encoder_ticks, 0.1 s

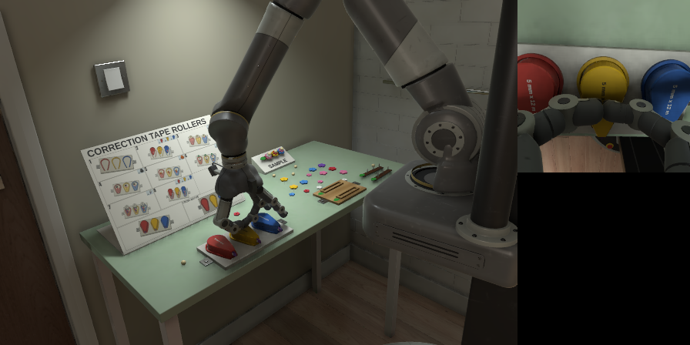R joints -9 29 17 121 -28 39 127, 472 176 37, 0 -4 -100, -12 -99 4, 0, tips 0 -12 154, 30 112 167, 0 8 156, -30 112 167. Torso joints 672. Base. Camera -177 801 569, 63 -67 -39, -75 -66 -7
1940,2379,2239,3426,1727,2487,3495,0,0,-12,154,30,112,167,0,8,156,-30,112,167,672,0,0,2048

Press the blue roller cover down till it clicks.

1945,2362,2246,3423,1731,2510,3479,12,0,-19,158,30,125,157,0,17,160,-30,125,157,673,0,0,2048
